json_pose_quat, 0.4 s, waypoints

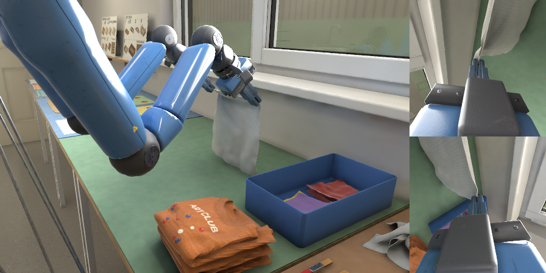R 633 -44 1020, 71 0 -70, 70 0 71, 2. L 635 184 1021, 71 -1 -71, -71 1 -71, 3. Base. Camera 38 -713 1209, 52 80 -32, 84 -54 0
{"right": {"position": [0.633, -0.044, 1.020], "rotation": [0.272, 0.654, 0.652, 0.272], "gripper": 0.002}, "left": {"position": [0.635, 0.184, 1.021], "rotation": [0.268, -0.650, 0.657, -0.272], "gripper": 0.003}, "base": [0.000, 0.000, 0.000]}

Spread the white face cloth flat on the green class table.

{"right": {"position": [0.602, -0.045, 0.998], "rotation": [0.272, 0.657, 0.649, 0.270]}, "left": {"position": [0.604, 0.185, 1.000], "gripper": 0.004}}
